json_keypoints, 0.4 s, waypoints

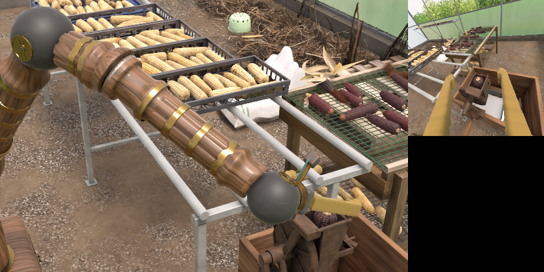R 775 -613 1136, 73 46 -51, 49 -87 -9, 140. Camera 63 -1459 1923, 38 77 -51, 90 -44 0
{"arm": {"points": [687.3, -668.9, 1197.1, 735.5, -543.9, 1143.9, 813.5, -682.8, 1128.7]}}

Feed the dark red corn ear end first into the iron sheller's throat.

{"arm": {"points": [681.5, -672.4, 1204.3, 729.6, -547.1, 1151.4, 807.8, -685.8, 1135.9]}}
